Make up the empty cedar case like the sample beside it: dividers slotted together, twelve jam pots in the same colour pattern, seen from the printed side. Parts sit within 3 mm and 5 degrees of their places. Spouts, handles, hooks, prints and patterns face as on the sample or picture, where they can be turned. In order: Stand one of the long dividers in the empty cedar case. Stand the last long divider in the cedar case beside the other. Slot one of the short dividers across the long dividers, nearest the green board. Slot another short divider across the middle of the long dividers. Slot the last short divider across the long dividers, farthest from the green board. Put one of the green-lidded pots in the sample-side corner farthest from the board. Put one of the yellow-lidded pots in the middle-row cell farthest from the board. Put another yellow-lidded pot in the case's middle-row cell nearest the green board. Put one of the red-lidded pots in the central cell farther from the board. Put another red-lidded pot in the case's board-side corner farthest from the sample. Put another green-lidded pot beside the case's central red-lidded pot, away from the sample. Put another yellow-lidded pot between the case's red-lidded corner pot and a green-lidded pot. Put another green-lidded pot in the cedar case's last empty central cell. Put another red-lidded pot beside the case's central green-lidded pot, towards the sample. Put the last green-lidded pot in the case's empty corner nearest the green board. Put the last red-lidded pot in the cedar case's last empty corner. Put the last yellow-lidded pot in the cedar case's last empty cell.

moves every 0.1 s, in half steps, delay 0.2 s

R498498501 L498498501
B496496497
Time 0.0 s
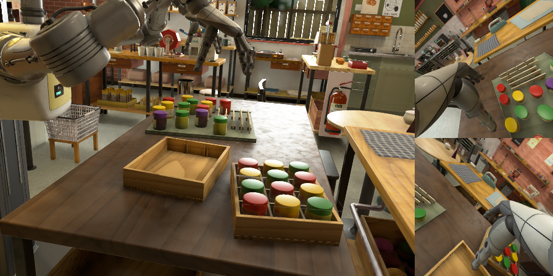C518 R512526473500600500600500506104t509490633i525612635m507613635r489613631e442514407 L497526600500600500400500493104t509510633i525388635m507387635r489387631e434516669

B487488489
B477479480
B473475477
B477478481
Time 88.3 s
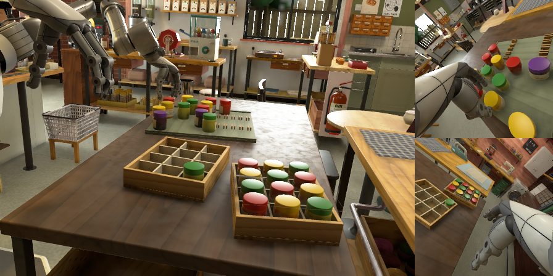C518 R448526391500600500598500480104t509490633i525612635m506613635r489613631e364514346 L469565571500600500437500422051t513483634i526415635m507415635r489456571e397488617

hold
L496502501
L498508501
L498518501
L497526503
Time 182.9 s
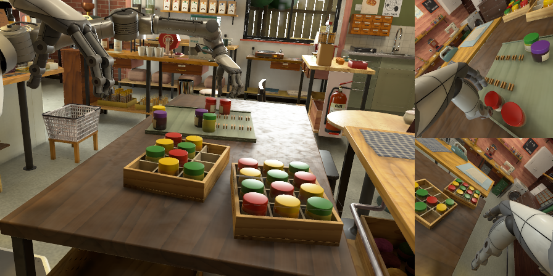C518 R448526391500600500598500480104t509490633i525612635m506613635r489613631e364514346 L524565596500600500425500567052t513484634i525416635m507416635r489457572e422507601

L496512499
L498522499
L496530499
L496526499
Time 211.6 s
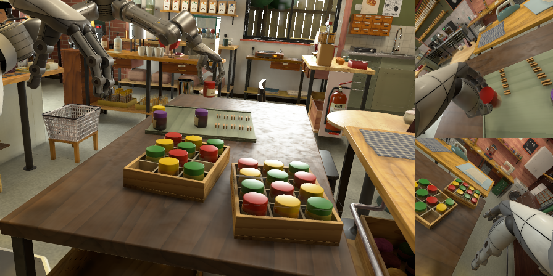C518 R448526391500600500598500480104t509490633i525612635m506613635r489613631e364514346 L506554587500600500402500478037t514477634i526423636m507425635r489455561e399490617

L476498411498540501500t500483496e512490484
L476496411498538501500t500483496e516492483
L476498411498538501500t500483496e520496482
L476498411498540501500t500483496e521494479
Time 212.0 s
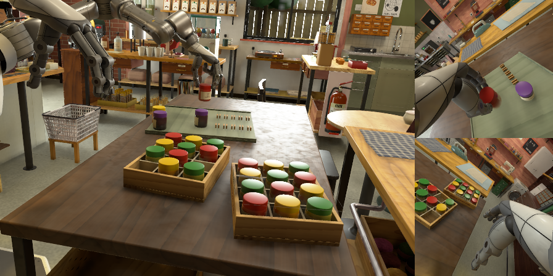C518 R448526391500600500598500480104t509490633i525612635m506613635r489613631e364514346 L502554569500600500400500508037t514477634i526423636m507425635r489453560e400489616

L476498411500540500500t500483496e526494474
L478496411500540500500t500483496e529494471
L478496411498540501500t500483496e530494468
L476498413498540501500t500483496e531494466
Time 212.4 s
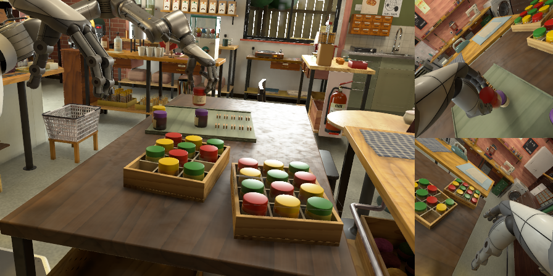C518 R448526391500600500598500480104t509490633i525612635m506613635r489613631e364514346 L498554550500600501407500537037t514477634i526423636m507425635r489453560e403488612

L476496413498540501500t500483496e533496463
L476496413500538500500t500483496e534498461
L476498411500538500500t500483496e537502456
L476498411498540501500t500483496e539506455
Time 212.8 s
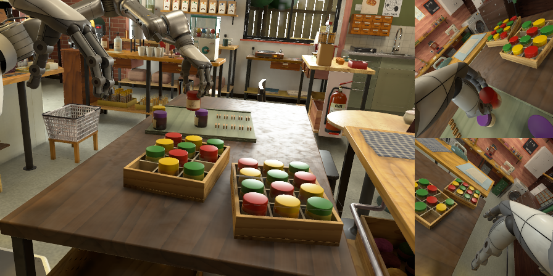C518 R448526391500600500598500480104t509490633i525612635m506613635r489613631e364514346 L494554531500600500422500563037t514477634i526423636m507425635r489453560e409486606

L476498413498540501500t500483496e540508453
L476498413500540500500t500483496e541510448
L476498413500540500500t500483496e544516443
L478496411498540501500t500483496e543520441
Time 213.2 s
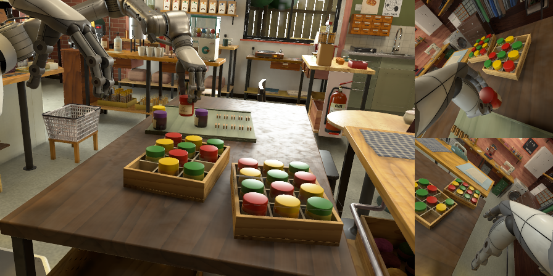C518 R448526391500600500598500480104t509490633i525612635m506613635r489613631e364514346 L489554512500600500443500582037t514477634i526423636m507425635r489453560e417486597

L476496413498538501500t500483496e542522439
L476498413500538500500t499483496e541526436
L476498413500540500500t499483496m500506498e542530429
L476498413498540501500t499483496e538528424
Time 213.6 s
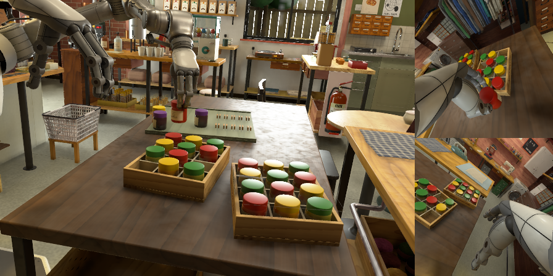C518 R448526391500600500598500480104t509490633i525612635m506613635r489613631e364514346 L485554493500600500470500595037t514477634i526423636m507425635r489453560e425489585

L476496413498540501500t499483496
L476498413500538500500t499483496i499511497
L477498415500538500500t499483496
L477498415498540499500t499483496e523530403
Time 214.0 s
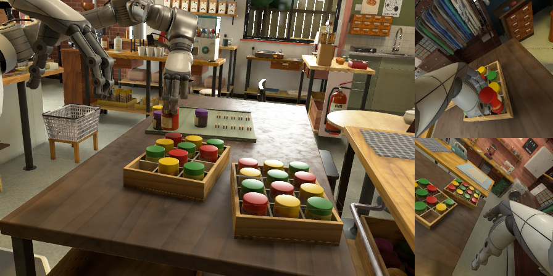C518 R448526391500600500598500480104t509490633i525612635m506613635r489613631e364514346 L481554473500600500499500600037t514477634i526423636m507425635r489453560e433495570

L477498415498540499500t499483496e517528397
L478496419499538498500t499483496e511526390
L480498427500538500500t499483496e503530391
L481496437500538500500t499483496e497528392
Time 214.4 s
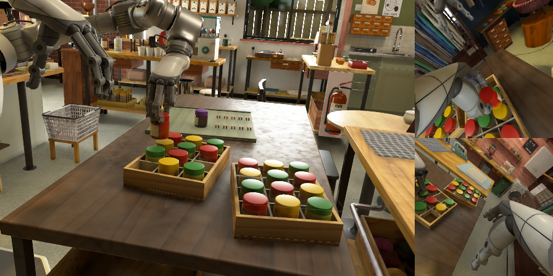C518 R448526391500600500598500480104t509490633i525612635m506613635r489613631e364514346 L476554454500600500529500596037t514477634i526423635m507425635r489453560e438500550

L484498446500540500500t499483496e488526391
L487500458499540498500t499483496
L488506466499538498500t499483496
L491508478499532498500t499483496
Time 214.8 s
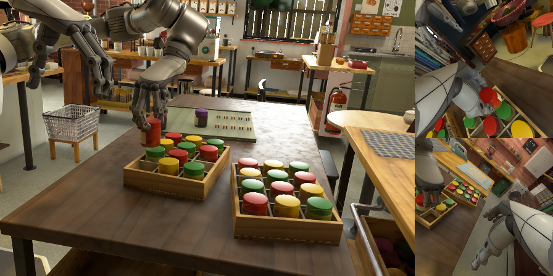C518 R448526391500600500598500480104t509490633i525612635m506613635r489613631e364514346 L473554440500600500555500583037t514477634i526424635m507425635r489453560e438505528

L494510487500524500500t499483496
L494506495500514500500t499483496
L494502500t499483496
Lt499483496
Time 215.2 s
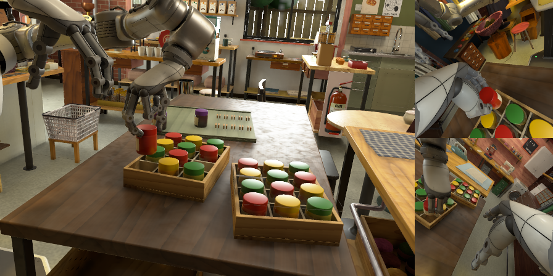C518 R448526391500600500598500480104t509490633i525612635m506613635r489613631e364514346 L472556434500600500573500568037t514477634i526424635m507425635r489453560e434509512

L495496506502500499500t499483496
Lt499483496
L497498503t499483496
Lt499483496
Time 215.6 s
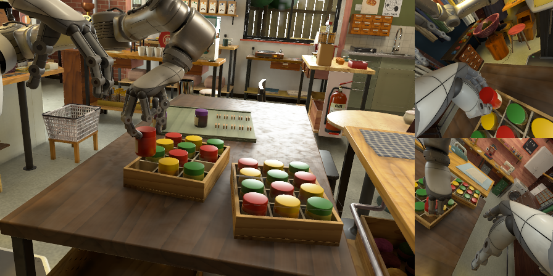C518 R448526391500600500598500480104t509490633i525612635m506613635r489613631e364514346 L472556433500600500575500566037t514477634i526424635m507425635r489453560e433510509

Lt499483496
L495500504t499483496
L495506504t499483496
L495518504t499483496
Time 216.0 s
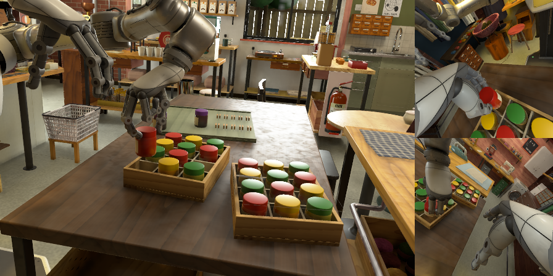C518 R448526391500600500598500480104t509490633i525612635m506613635r489613631e364514346 L472557433500600501575499566037t514477634i526424635m507425635r489453560e433510509

L495530504t499483496
L495538504t499483496
L496542501t499483496e498522492
L496540501t499483496
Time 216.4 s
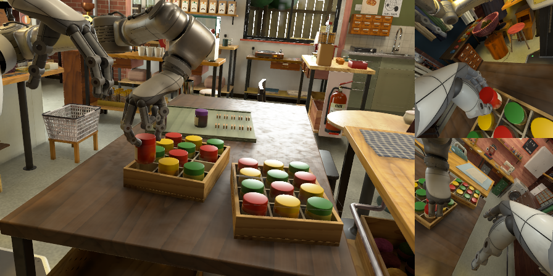C518 R448526391500600500598500480104t509490633i525612635m506613635r489613631e364514346 L472562433500600501575499566037t514477634i526424635m507425635r489453560e434512510

L495536504t499483496
L495530506t499483496
L497520505t499483496
L497510503t499483496
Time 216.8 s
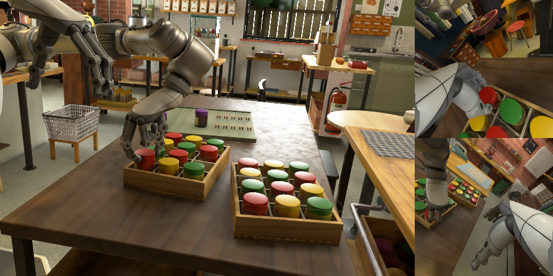C518 R448526391500600500598500480104t509490633i525612635m506613635r489613631e364514346 L471571433500600501575499566037t514477634i526424635m507425635r489453560e435517511

Lt499483496
Lt499482496
Lt499482496m500505499
Lt499482496
Lt499491498i499505499m500503499
Lt500501500i500501500m500500499
Li500499500m500499500
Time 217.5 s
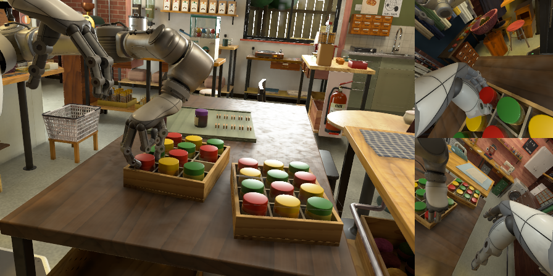C518 R448526391500600500598500480104t509490633i525612635m506613635r489613631e364514346 L471573433500600501575500566038t514478634i526423635m507425635r489453560e435518511

hold
Lt500500499i500499500m500499500
Lt500501500i500499500m500499500
Lt499504500i500495500m500495500
Lt499506500i500494500m500492500r500502505
Lt499503500r500503507
Lr500503507
Lt500499500r500501506
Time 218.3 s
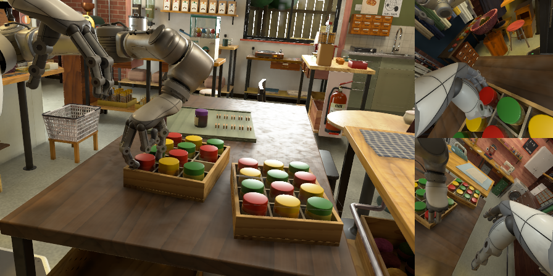C518 R448526391500600500598500480104t509490633i525612635m506613635r489613631e364514346 L472573433500600501575499566048t513483634i526418635m507419635r489454561e435519511

hold
L497492503
L497480503r500500501
L496470507
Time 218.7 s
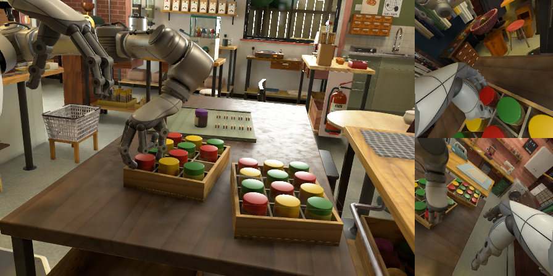C518 R448526391500600500598500480104t509490633i525612635m506613635r489613631e364514346 L472573433500600501575499566052t513484634i526416635m507416635r489457570e435519511

L496460516500502500500
L495464531500506500500
L493480552500512500500e512488540
L494494577500518500500e517494564
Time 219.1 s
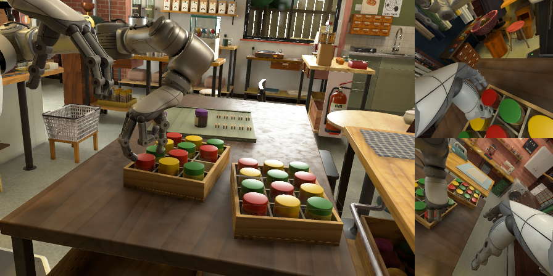C518 R448526391500600500598500480104t509490633i525612635m506613635r489613631e364514346 L472568434500600501576499566052t513483634i526416635m507416635r489457571e435516512

L494496598498524501500e521498577
L491498611501528502500
L491498617501530502500
L491498617501532502500e509506579
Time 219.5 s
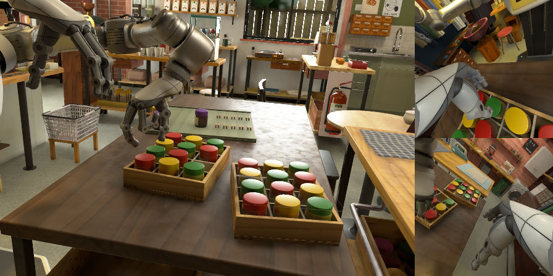C518 R448526391500600500598500480104t509490633i525612635m506613635r489613631e364514346 L470565448501600500583499556052t513483634i526416635m507416635r489457571e439513527

L493500617501532502500e505504574
L493498615501532502500e500502571
L493498617502532501500e496500570
L491500617502532501500e495504568
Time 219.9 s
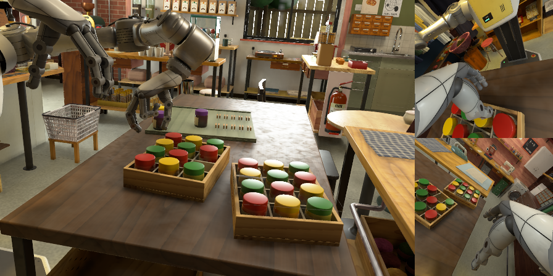C518 R448526391500600500598500480104t509490633i525612635m506613635r489613631e364514346 L469565472501600499593499536052t513483634i526416635m507416635r489457571e441514547

L491500617502532501500e491504569
L493500617501532502500e490504565
L493498617501532502500e485490563
L493498617502532501500e478466559
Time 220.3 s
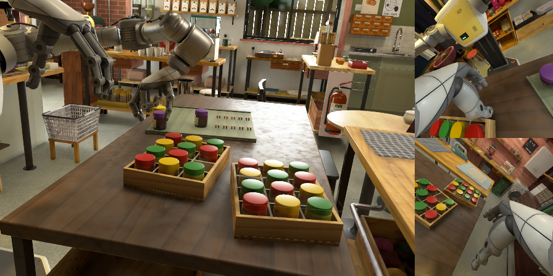C518 R448526391500600500598500480104t509490633i525612635m506613635r489613631e364514346 L467565497501600500599499513052t513483634i526416635m507416635r489457571e439513564

L493498615502532501500e473456556
L493498615502532501500e470454553
L493498615502530499500e467448550
L494498606500526500500e467452543
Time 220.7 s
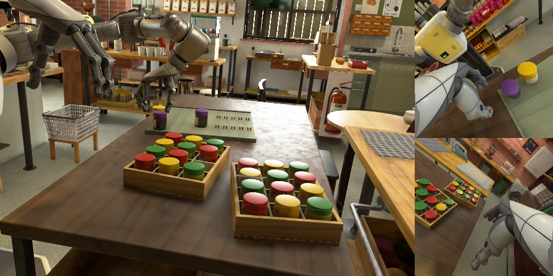C518 R448526391500600500598500480104t509490633i525612635m506613635r489613631e364514346 L465565521500600499599499490052t513483634i526416635m507416635r489457571e434507579

L494498593501522502500e472474540
L495498573502518501500e482494530
L497500547502512499500e491500517
L497500526502506499500
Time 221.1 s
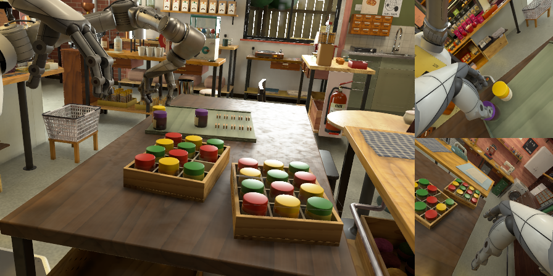C518 R448526391500600500598500480104t509490633i525612635m506613635r489613631e364514346 L464565543500600499596500471052t513483634i526416635m507416635r489457571e426498590

hold
hold
L498498501
hold
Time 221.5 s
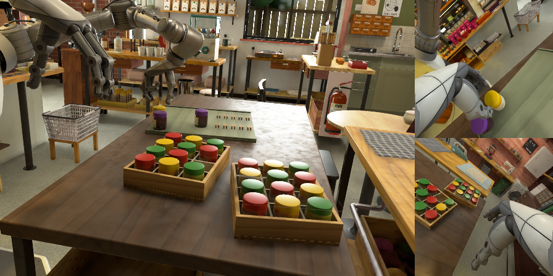C518 R448526391500600500598500480104t509490633i525612635m506613635r489613631e364514346 L464565550500600500594500465052t513483634i526416635m507416635r489457571e424498594

hold
hold
L499500502
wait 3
L496504501
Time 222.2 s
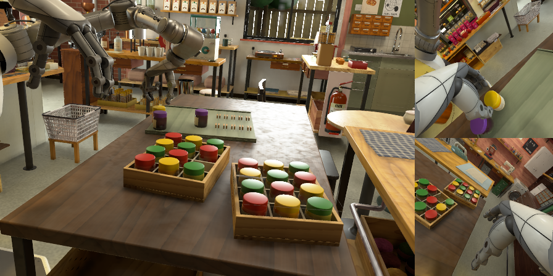C518 R448526391500600500598500480104t509490633i525612635m506613635r489613631e364514346 L464565550500600500594500465052t513483634i526416635m507416635r489457571e424498594

L496512501
L496524501
L496528499
L496526499
L496518501
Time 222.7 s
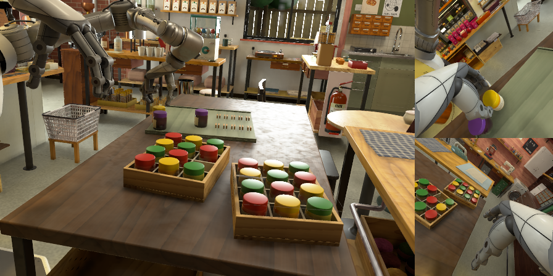C518 R448526391500600500598500480104t509490633i525612635m506613635r489613631e364514346 L463568550500600500594500465052t513483634i526416635m507416635r489457571e424499594

L498508501
hold
hold
hold
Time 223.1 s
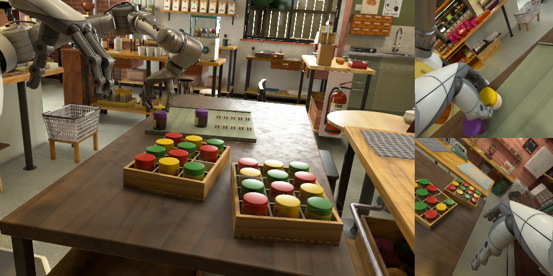C518 R448526391500600500598500480104t509490633i525612635m506613635r489613631e364514346 L463573550500600500594500465052t513483634i526416635m507416635r489457571e425501594

Lt501496500i500503500m500503500
Lt501495500i500505500m500505500
hold
Lt501496500i500505500m500504500
Li500505500m500504500
Lt500501500i500505500m500504500
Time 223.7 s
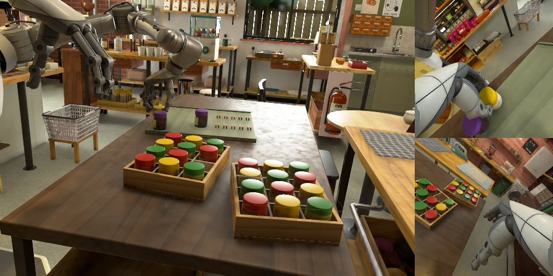C518 R448526391500600500598500480104t509490633i525612635m506613635r489613631e364514346 L463573550500600500594500465043t514480634i526420635m507420635r489457571e425501594

Li499500500m500504500
Lm500504500
Lm500504500
Lt500495500i500503500m500501500
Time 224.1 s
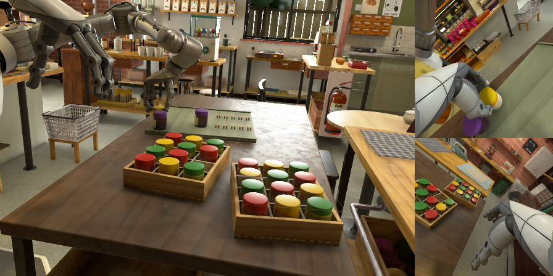C518 R448526391500600500598500480104t509490633i525612635m506613635r489613631e364514346 L463573550500600500594500465040t514480634i526423636m507424635r489457571e425501594

Lt501488499i500507499m500503499r500499498
Lt501483497i500509498m499505498r500500497
L496494501t501488498i499506499m499505498r500500497
L496482501t501487498i499507499m500506498r500500497
